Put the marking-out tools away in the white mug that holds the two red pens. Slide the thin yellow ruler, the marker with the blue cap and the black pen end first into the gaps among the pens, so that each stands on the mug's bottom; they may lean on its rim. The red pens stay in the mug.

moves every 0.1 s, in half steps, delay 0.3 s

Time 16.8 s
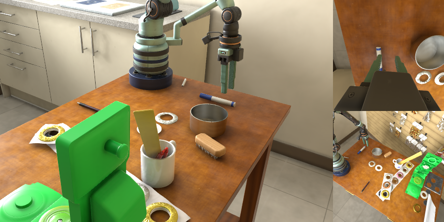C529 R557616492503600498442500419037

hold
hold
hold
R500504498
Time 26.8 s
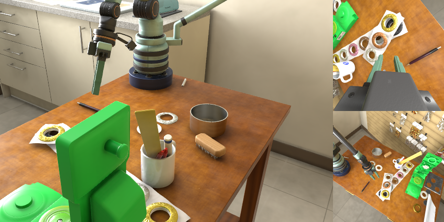C529 R448604462483592465482532593030

R456536576522556477500
R459544572522554479500
R465554563519548482500
R474562553514540485500
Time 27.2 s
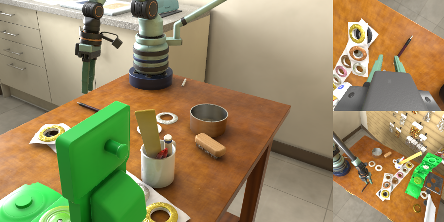C529 R440611477491599487526515595030

R483556533508526492500
R492544515503512497500
R497524503
R500508502500500500500
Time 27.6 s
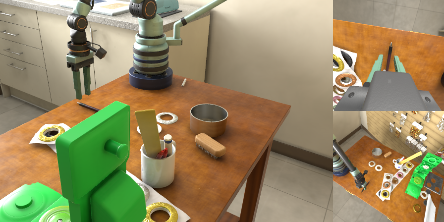C529 R434622488500600499553501585030

R500500500
hold
hold
R498504500
R496510499500502498500
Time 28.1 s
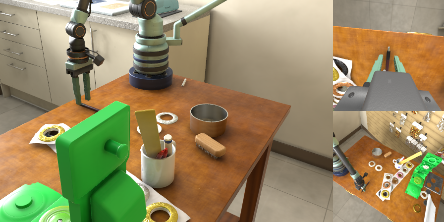C529 R434625489500600500554500584030

R496512501
R498510501
R500510500500500500500
R500512500
R500512500
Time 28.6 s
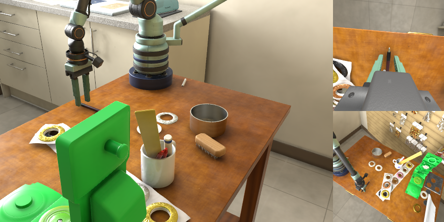C529 R433627489500600500555500583030

R500512500
R500512500
R500512500
R500500500
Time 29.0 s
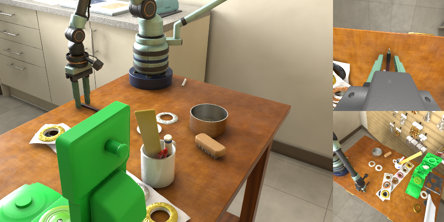C529 R433629489500600500555499583030

hold
hold
hold
hold
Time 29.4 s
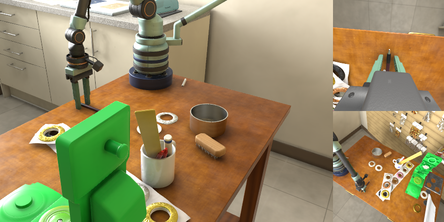C529 R433630489500600500555500583030

hold
R500500500500500500470
hold
hold
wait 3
